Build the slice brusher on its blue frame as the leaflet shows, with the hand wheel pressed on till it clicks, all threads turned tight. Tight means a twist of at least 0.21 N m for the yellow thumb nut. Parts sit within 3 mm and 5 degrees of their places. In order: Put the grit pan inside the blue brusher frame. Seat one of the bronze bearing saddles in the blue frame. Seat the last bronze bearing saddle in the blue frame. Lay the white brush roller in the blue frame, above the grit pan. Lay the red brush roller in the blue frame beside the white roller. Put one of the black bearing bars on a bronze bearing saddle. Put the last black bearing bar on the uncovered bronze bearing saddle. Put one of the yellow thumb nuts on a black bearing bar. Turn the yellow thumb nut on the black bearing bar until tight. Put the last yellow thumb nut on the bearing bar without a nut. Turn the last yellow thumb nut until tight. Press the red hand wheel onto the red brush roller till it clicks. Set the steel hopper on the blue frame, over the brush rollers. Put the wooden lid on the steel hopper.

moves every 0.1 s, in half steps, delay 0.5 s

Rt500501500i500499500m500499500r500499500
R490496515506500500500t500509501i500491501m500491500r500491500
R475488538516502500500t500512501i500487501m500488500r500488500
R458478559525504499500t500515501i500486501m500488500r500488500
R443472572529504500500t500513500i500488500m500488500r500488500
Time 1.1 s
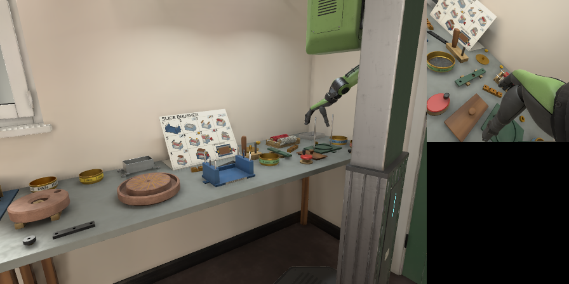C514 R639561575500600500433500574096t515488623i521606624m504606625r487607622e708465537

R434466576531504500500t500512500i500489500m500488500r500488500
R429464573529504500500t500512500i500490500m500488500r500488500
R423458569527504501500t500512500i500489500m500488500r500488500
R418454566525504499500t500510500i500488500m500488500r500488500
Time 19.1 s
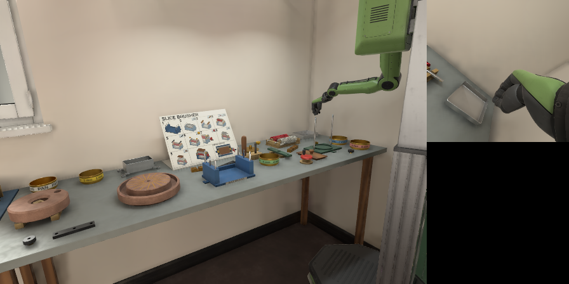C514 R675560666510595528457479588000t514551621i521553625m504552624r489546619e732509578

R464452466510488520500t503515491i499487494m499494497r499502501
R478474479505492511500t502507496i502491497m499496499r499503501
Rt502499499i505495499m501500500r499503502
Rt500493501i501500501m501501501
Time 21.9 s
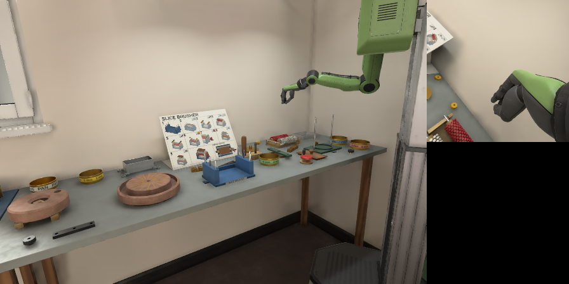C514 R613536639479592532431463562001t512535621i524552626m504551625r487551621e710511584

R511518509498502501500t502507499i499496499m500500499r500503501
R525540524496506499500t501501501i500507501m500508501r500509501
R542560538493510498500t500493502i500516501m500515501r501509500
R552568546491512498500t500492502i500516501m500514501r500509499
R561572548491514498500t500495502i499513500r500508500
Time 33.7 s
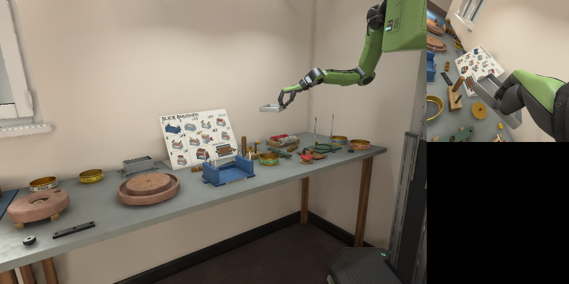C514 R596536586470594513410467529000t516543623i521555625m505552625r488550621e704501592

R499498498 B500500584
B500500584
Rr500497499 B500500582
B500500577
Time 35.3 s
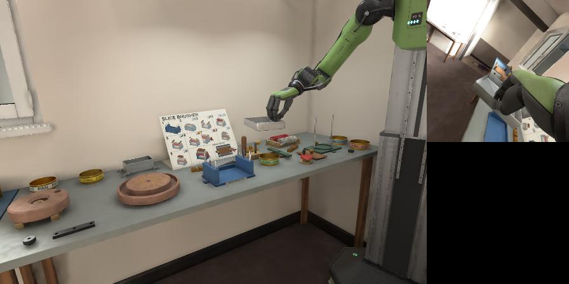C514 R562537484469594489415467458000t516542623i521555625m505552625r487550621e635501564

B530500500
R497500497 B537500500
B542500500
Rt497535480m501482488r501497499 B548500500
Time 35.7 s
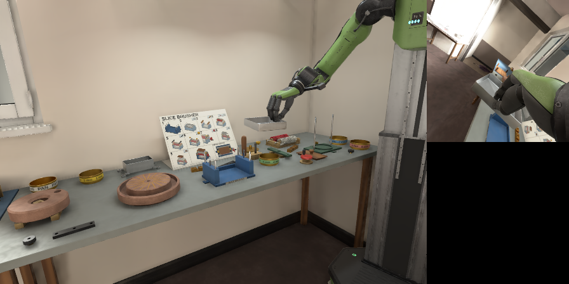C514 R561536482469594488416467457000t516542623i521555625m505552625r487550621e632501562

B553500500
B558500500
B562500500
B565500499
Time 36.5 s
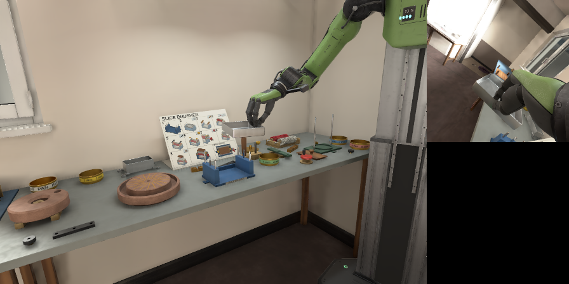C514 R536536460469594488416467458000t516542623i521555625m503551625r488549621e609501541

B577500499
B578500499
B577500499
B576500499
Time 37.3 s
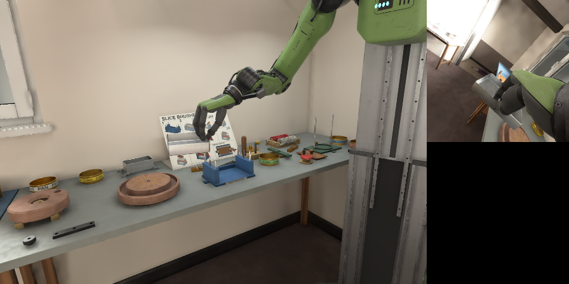C514 R488537418469594488415467458000t516542623i521555625m503551625r488549621e558501496

B563500499
B558500499
B554500499
B549500499
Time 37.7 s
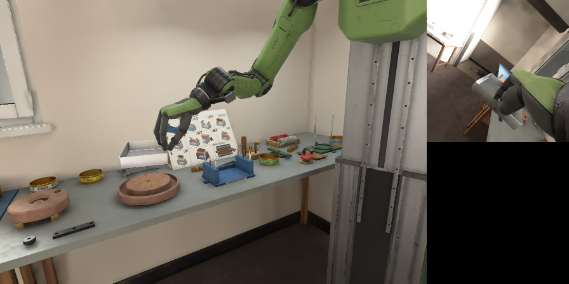C514 R468537401469594488415467458000t516542623i521555625m503551625r488549621e541501481

B543500500
B537500500
B531500500
B525500500
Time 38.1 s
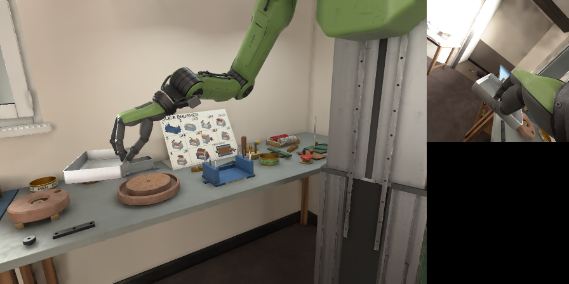C514 R448537383469594489415467458000t516542623i521555625m503551625r488549621e521501464

B518500500
B511500500
B505500499
B501500496
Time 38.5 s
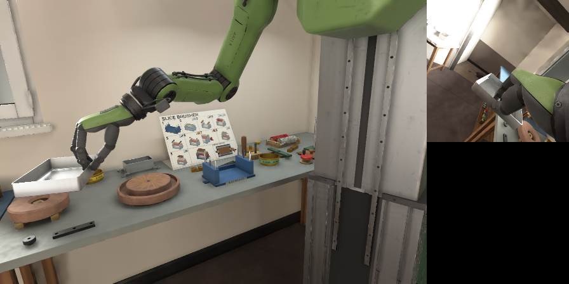C514 R432537370469594489415467458000t516542623i521555625m503551625r488549621e505501450

B500500490
B500500482
B500500474
R498498501 B500500466
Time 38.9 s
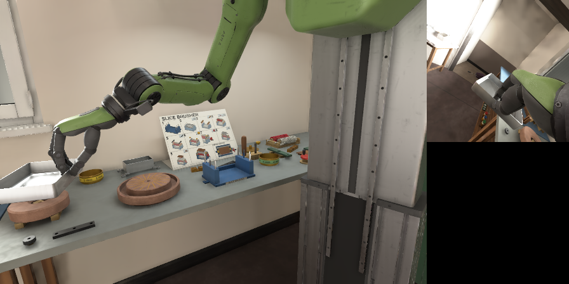C514 R427537366469594489415467458000t516542623i521555625m503551625r488549621e501501446

B500500459
R501498502 B500500453
B500500447
B500500441
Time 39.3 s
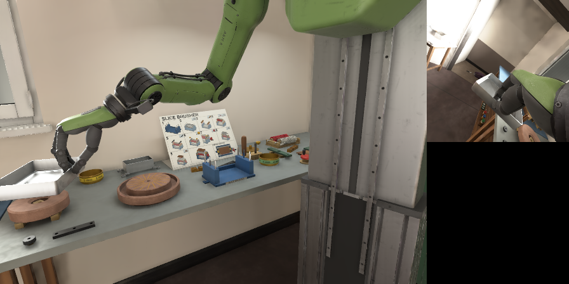C514 R427537371469594490414467461000t516542623i521555625m503551625r488549621e504501449

B500500435
R501498502 B500500431
R501498502 B500500426
B500500422
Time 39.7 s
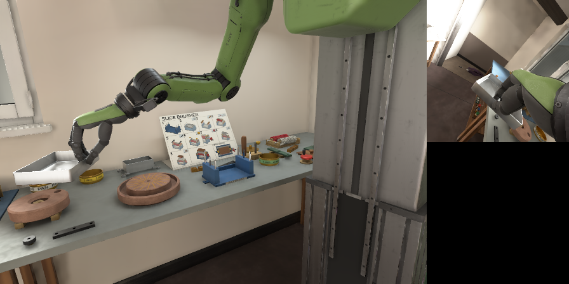C514 R428537386468594493410467470000t516542623i521555625m503551625r488549621e511500455

B500500419
Ri498471483m502482487 B500500416
B500500413
B500500412
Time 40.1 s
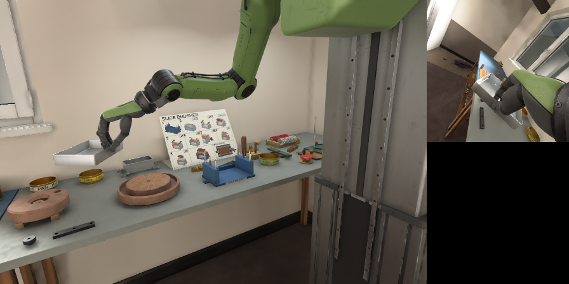C514 R432537411467594499406467487000t516542623i521555625m503551625r488549621e527500465

B500500411
B500500411
R500498500 B500500412
B500500413
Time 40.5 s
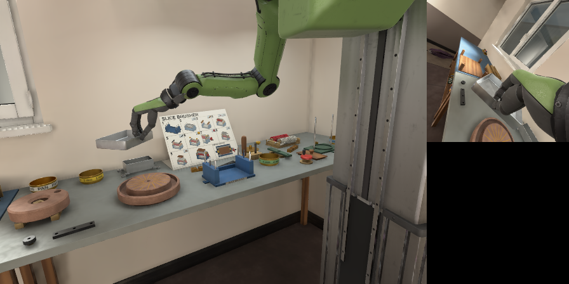C514 R444537442468594506406467509000t516542623i521555625m504551624r488549621e549500472

B500500415
B500500418
B500500421
B500500425
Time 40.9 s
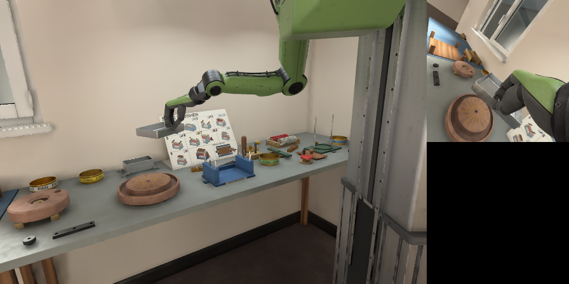C514 R465537472470594514411467532000t516542624i521555625m504551624r488549621e574500474

B500500430
B500500435
B500500440
B500500446
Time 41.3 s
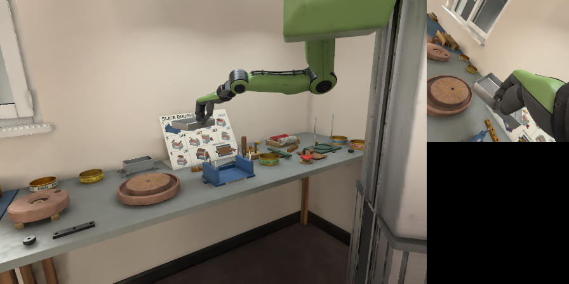C514 R496537496475594522423467555000t516542624i521555625m504551624r488549621e603500468

B500500452
R496498501 B500500459
B500500465
B500500473
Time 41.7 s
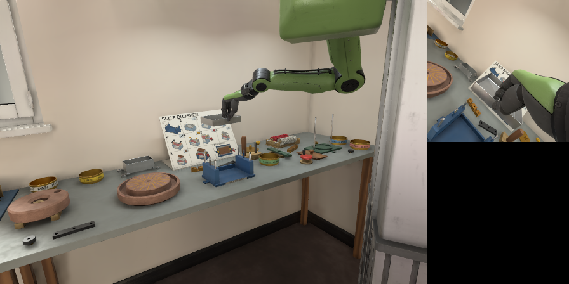C514 R518537507479594526435467568000t516542624i521555625m504551624r488549621e617500462

R498498499 B500500480
B500500488
R496498499
hold
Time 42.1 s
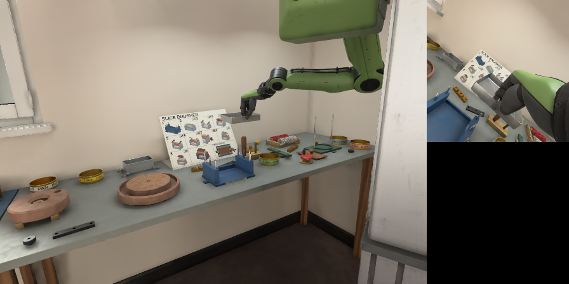C514 R537537513483594529445467577000t516542624i521555625m504551624r488549621e629500454

hold
hold
hold
R486520494500496500500
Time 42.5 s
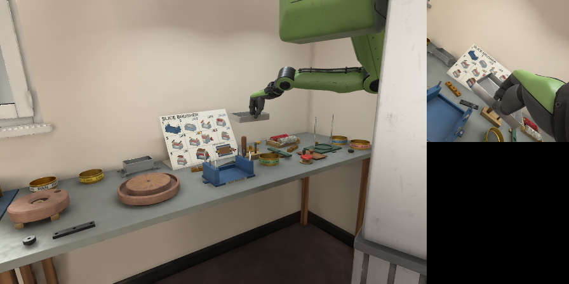C514 R546537515485594530450467580000t516542624i521555625m504551624r488549621e633500450

R469544486499494498500
R452560476498490499500
R440564471499488498500
R435568466499486498500
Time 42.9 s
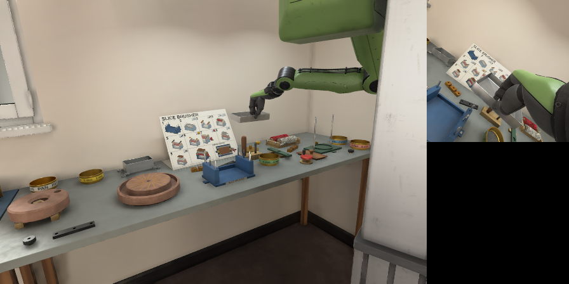C514 R546537515485594530450467580000t516542624i521555625m504551624r488549621e633501450

R432568465499486498500
R439572467498488501500
R446578469499490502500
R465580476501492502500
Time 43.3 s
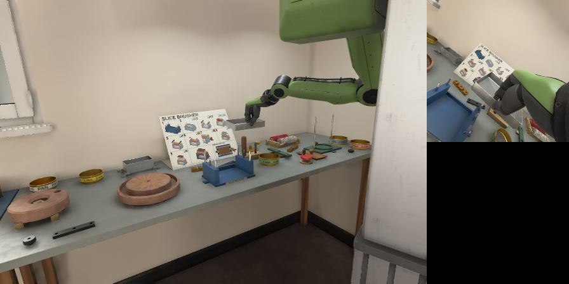C514 R537548511485595527444469577000t516542624i521554625m504551624r488549621e621512439

R481576482501494502500
R491560488501496502500
R495542489
R498522494
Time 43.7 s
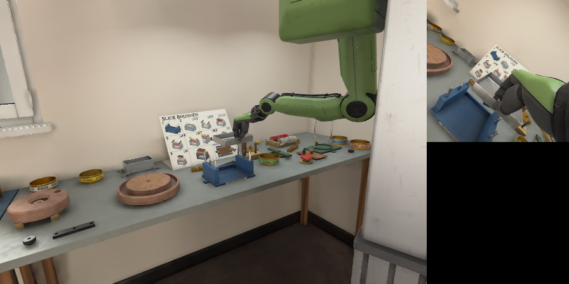C514 R525561505483595525438470573000t516542624i521554625m504551624r488549621e608519431

R499510496
hold
hold
hold
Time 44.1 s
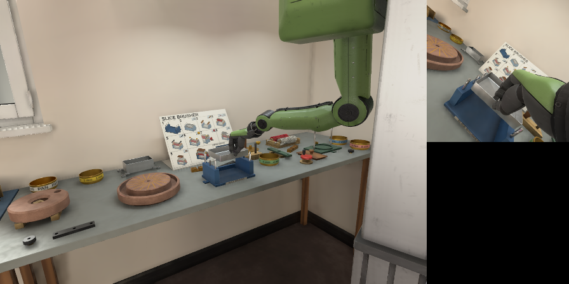C514 R521576501481595525436469570000t516542624i521554625m504551624r488549621e600522426

hold
hold
R502498501
hold
R502500499
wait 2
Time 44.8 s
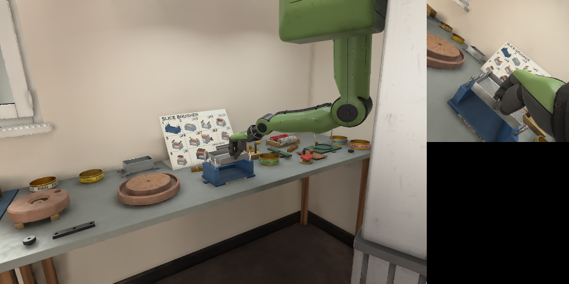C514 R521578501481595524435469570000t516542624i521554625m504551624r488549621e599522425

R499506498497502497500
R499516498493502496500
R498526499
R500534500498500499500
R500536500
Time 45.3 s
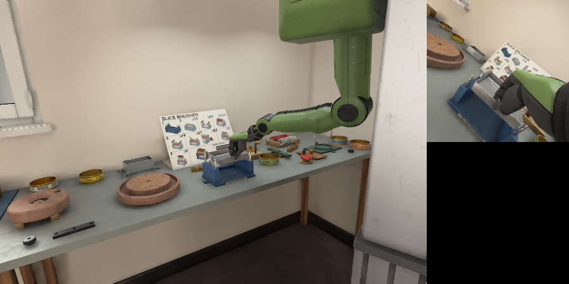C514 R521578501481595524435469570000t516542624i521554625m504551624r488549621e600522425

R501536502
R500536500500500500500
R500536500
R500536500
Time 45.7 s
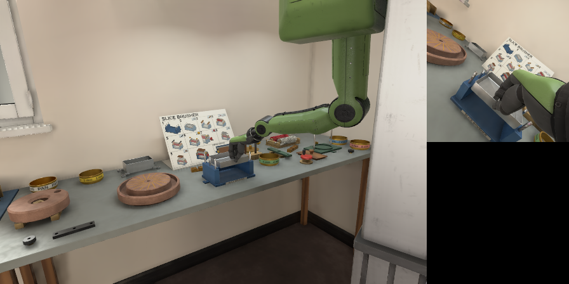C514 R521583501483596521436473572000t516542624i521554625m504551624r488549621e597522426

R500534500
R499528502
R498520507
R496510509t498536479i497472484r500497499
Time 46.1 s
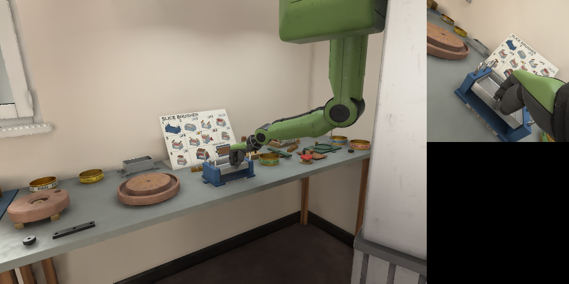C514 R521591501483596521435473572000t516542624i521554625m504551624r488549621e594522427

R494502510
R496500507
Ri497473485r501496498
hold
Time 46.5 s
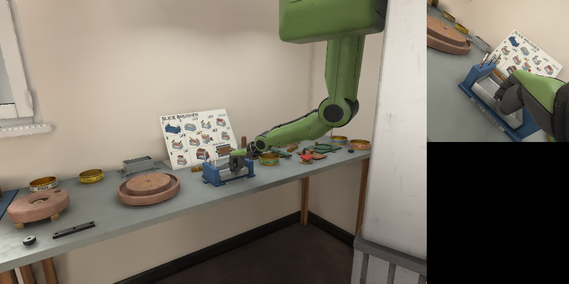C514 R521597501483596521435473572000t516542624i521554625m504551624r488549621e591522429

hold
R502500499
hold
R502502499
